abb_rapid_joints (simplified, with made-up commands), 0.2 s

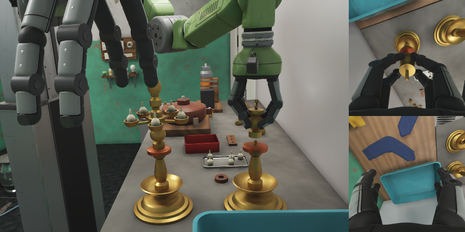R joints 46 -8 95 30 110 160 -26, 386 -513 342, 0 0 -100, 0 100 0, 126, tips 18 -74 147, 18 74 147, -18 74 147, -18 -74 147. L joints -38 36 1 74 124 143 158, 501 -126 200, 0 0 -100, -100 7 0, 10, tips 19 14 145, 18 -12 145, -18 -4 145, -18 8 145. Torso joints 821. Base. Camera 540 -766 391, -31 91 -27, 95 31 -6
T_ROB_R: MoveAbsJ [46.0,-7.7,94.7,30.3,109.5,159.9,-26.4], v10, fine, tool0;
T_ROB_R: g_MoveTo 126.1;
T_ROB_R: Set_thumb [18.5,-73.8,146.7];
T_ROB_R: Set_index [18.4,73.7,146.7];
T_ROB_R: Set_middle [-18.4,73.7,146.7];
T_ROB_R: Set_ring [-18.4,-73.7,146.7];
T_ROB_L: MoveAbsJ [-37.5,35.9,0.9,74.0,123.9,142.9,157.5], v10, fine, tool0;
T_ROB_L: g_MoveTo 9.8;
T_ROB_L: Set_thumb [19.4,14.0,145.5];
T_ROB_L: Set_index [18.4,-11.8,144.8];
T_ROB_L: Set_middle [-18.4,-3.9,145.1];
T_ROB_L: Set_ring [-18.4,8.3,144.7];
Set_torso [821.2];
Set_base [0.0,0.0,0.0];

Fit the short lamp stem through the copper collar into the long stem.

T_ROB_L: MoveAbsJ [-37.4,35.7,0.1,74.0,125.5,140.8,159.1], v40, fine, tool0;
T_ROB_L: g_MoveTo 0.0;
T_ROB_L: Set_thumb [17.6,-0.8,138.0];
T_ROB_L: Set_index [19.4,8.2,134.8];
T_ROB_L: Set_middle [-17.4,9.1,139.1];
T_ROB_L: Set_ring [-17.4,-6.7,137.7];
Set_base [0.1,0.0,0.0];
